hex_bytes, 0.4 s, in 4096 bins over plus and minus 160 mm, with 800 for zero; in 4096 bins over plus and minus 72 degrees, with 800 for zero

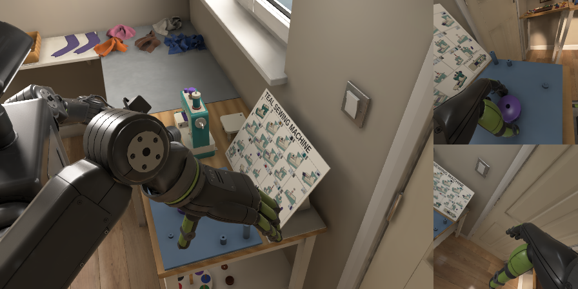R 7 419 313, 0 100 0, 96 0 29, 96, tips 15 -12 123, 21 106 124, 4 106 125, -13 107 122, -28 104 102. L -109 903 780, -17 94 -30, -88 -1 47, 75, tips 15 -2 125, 24 -92 125, 6 -92 125, -10 -40 66, -21 -39 60. Base. Camera 930, -1 64 77, 100 1 0

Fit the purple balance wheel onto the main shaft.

8017FC7FF8008008000008008008008008008008008008008008008008008008008008008008008008005938017C080180587180180785F804800800800800800800800800800
